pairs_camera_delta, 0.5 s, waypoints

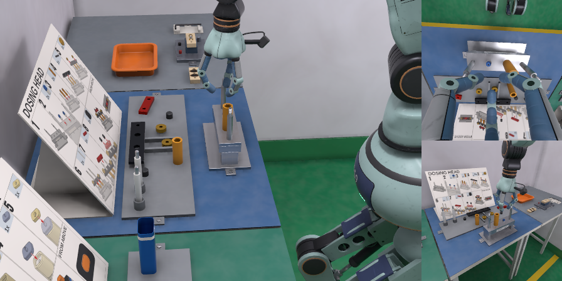R 28 -127 1353, -5 84 55, -38 49 -78, 33, tips 0 -25 146, 21 12 146, -21 12 146. Camera 811, 1 -83 -56

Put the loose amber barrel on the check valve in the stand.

position x=-80 y=+65 z=-45 rotation rx=+1.5 ry=-10.2 rz=-8.9 grip=+4 thumb thumb_x=+0 thumb_y=-2 thumb_z=+0 index index_x=+2 index_y=+1 index_z=+0 middle middle_x=-2 middle_y=+1 middle_z=+0
